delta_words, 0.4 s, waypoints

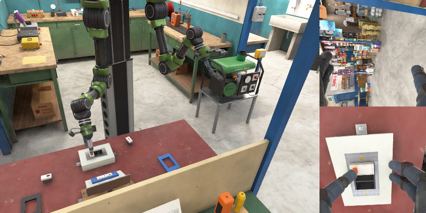R -337 846 900, 1 100 0, -45 0 89, 53, tips 0 -36 146, 12 34 146, -12 35 147. L 352 471 1212, 65 26 -71, -17 97 19, 126, tips 0 75 145, 12 -74 147, -12 -74 147. Base. Camera 921, 2 54 84, 100 -4 0

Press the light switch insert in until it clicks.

R left 6 down 18 away 14 tipleft 1 open 1t500501500i500500500m500500500 L away 1 B501501500
